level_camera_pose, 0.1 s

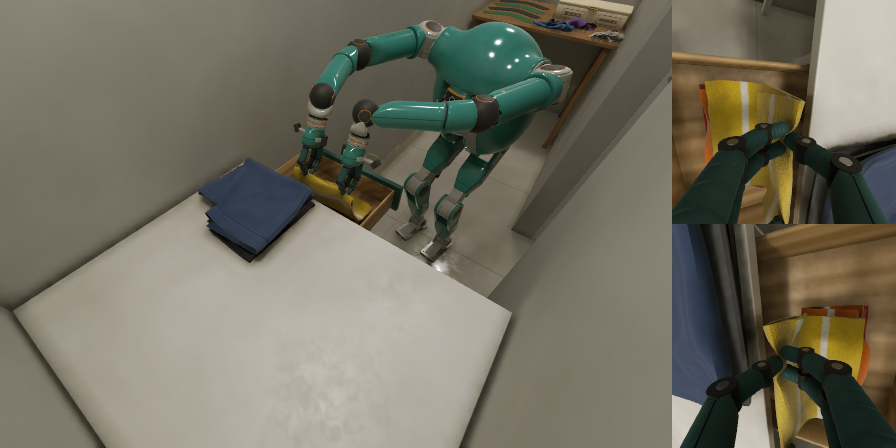R -80 648 783, -21 94 -26, 56 34 75, 0, tips 0 -9 145, 12 4 146, -12 4 146. L 41 647 692, -20 95 -26, -57 -32 -75, 0, tips 0 9 145, 12 -3 146, -12 -4 145. Base. Camera 1490, 2 76 65, 100 -2 0
R480662446479594474556534575000t500500500i500500500m500500500 L510662423480595474443468425000t500500500i500500500m500500500 B500500500

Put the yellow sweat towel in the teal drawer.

R480664445477593473556535575000t500527484i500479488m500479488 L510664423479594473443466425000t500474484i500521488m500517491
